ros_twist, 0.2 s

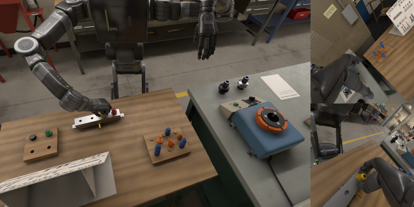R 441 -102 901, -1 -1 -100, -57 82 0, 19, tips 15 29 124, 24 62 125, 6 64 125, -10 43 56, -22 42 51. L 335 351 1223, 0 0 -100, -100 0 0, 96, tips 15 12 123, 21 -106 124, 4 -106 125, -13 -107 122, -28 -104 102. Base. Camera 967 97 1640, -62 9 -78, 7 100 6

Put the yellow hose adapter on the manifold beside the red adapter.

right_twist: {linear: {x: -0.005, y: -0.003, z: 0.001}, angular: {x: 0.01, y: -0.02, z: -1.87}}
right_gripper: {position: 0.004}
right_thumb: {thumb_x: -0.002, thumb_y: -0.015, thumb_z: 0.010}
right_index: {index_x: -0.001, index_y: 0.008, index_z: 0.004}
right_middle: {middle_x: 0.002, middle_y: 0.008, middle_z: 0.003}
right_ring: {ring_x: 0.000, ring_y: 0.000, ring_z: 0.000}
right_little: {little_x: 0.000, little_y: 0.000, little_z: 0.000}
left_twist: {linear: {x: -0.001, y: -0.002, z: 0.001}, angular: {x: 0.00, y: 0.00, z: 0.00}}
left_gripper: {position: 0.096}
left_thumb: {thumb_x: 0.000, thumb_y: 0.000, thumb_z: 0.000}
left_index: {index_x: 0.000, index_y: 0.000, index_z: 0.000}
left_middle: {middle_x: 0.000, middle_y: 0.000, middle_z: 0.000}
left_ring: {ring_x: 0.000, ring_y: 0.000, ring_z: 0.000}
left_little: {little_x: 0.000, little_y: 0.000, little_z: 0.000}
cmd_vel: {linear: {x: 0.000, y: 0.000}, angular: {z: 0.00}}
